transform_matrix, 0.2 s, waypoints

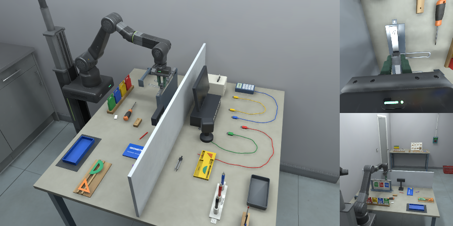R 696 -120 223, 0 0 -100, -100 -2 0, 22. Base. Camera 1281 -1401 1162, -30 71 -64, 93 36 -4
matrix: 0.021 -1.000 -0.004 0.696 -1.000 -0.021 0.000 -0.120 0.000 0.004 -1.000 0.223; gripper: 0.022
base: 0.000 0.000 0.000

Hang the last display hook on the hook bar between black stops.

matrix: 0.018 -1.000 -0.004 0.696 -1.000 -0.018 -0.001 -0.121 0.001 0.004 -1.000 0.207; gripper: 0.000
base: 0.000 0.001 0.000
